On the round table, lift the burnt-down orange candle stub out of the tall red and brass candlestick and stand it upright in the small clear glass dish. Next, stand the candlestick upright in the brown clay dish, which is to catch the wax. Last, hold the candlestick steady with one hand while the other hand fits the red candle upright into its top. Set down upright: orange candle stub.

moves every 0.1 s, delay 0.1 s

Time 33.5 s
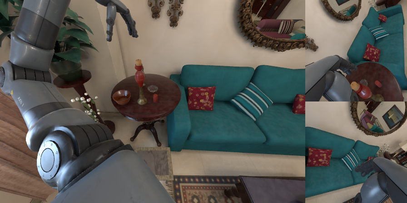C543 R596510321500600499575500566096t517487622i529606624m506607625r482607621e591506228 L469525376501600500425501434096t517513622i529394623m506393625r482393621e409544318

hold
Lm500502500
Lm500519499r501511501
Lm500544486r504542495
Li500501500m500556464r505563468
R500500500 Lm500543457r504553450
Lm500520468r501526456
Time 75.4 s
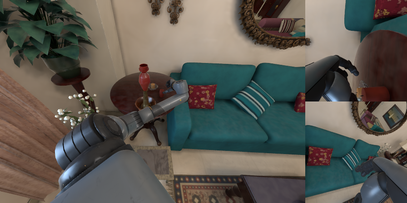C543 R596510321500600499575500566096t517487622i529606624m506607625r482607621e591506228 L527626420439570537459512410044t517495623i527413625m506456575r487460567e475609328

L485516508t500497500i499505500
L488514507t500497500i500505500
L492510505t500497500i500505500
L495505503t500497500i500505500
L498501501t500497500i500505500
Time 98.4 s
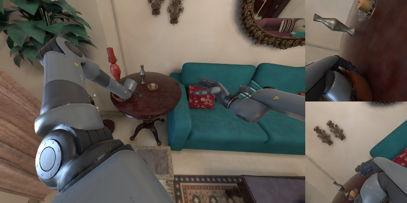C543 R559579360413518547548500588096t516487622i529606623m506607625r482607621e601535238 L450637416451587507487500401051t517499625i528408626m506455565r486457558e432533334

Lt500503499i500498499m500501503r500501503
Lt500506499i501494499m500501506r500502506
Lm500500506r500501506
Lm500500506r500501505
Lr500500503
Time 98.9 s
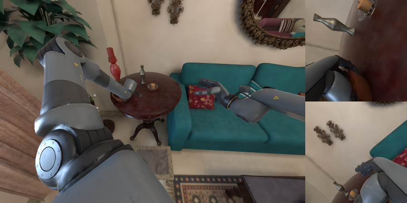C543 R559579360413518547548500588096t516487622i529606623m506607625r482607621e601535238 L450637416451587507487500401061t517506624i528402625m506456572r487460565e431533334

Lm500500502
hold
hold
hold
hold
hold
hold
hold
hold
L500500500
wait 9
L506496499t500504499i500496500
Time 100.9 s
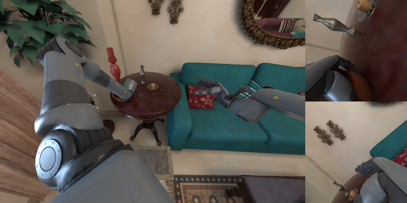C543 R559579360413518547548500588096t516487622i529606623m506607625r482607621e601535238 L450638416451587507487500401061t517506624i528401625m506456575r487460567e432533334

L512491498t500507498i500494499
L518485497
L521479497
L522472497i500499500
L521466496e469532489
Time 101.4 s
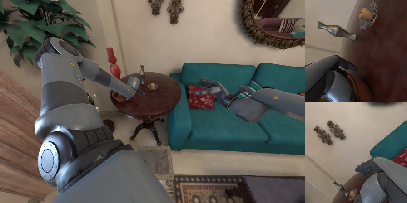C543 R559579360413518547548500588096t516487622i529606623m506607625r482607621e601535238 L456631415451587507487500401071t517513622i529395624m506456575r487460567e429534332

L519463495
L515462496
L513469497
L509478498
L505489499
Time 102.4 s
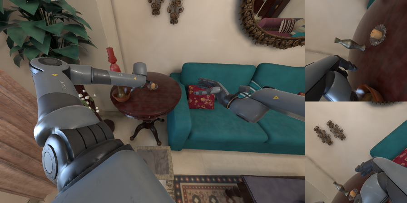C543 R559579360413518547548500588096t516487622i529606623m506607625r482607621e601535238 L467610412451587506487500401071t516513622i529396624m506456575r487460567e419545329

hold
hold
hold
hold
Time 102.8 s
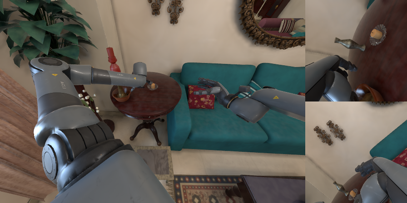C543 R559579360413518547548500588096t516487622i529606623m506607625r482607621e601535238 L467610412451587506487500401071t516513622i529396624m506456575r487460567e419545329

hold
hold
hold
hold
hold
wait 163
done
